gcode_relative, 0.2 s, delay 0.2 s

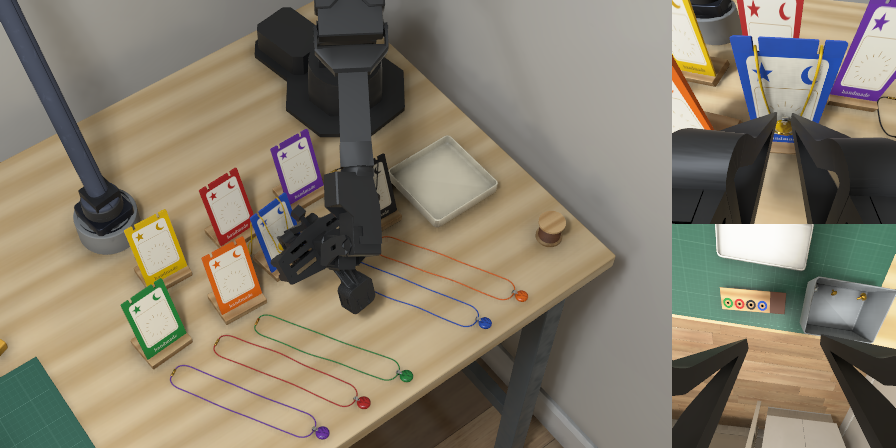R 396 -470 200, -2 -2 -100, -6 100 -2, 66. L 251 156 68, -75 -2 -66, 0 100 -3, 13. Camera 1006 -452 1454, -42 40 -81, 70 71 -2

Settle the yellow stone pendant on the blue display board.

T2 G91 G1 X9.1 Y0.4 Z3.5 A-0.1 B-0.1 C-0.1 S13.2
